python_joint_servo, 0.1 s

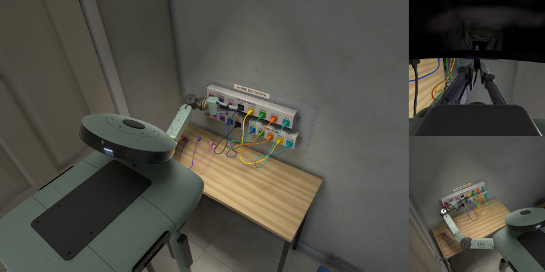R joints -56 72 51 65 -141 -83 -26, 831 95 306, 23 -97 0, 2 0 100, 12. Torso joints 587. Base. Camera -167 -499 1123, 59 48 -65, 59 -81 -6
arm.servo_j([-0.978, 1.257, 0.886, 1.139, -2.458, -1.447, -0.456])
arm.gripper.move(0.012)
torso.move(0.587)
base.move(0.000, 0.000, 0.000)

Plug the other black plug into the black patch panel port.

arm.servo_j([-0.969, 1.260, 0.884, 1.126, -2.456, -1.445, -0.450])
arm.gripper.move(0.000)
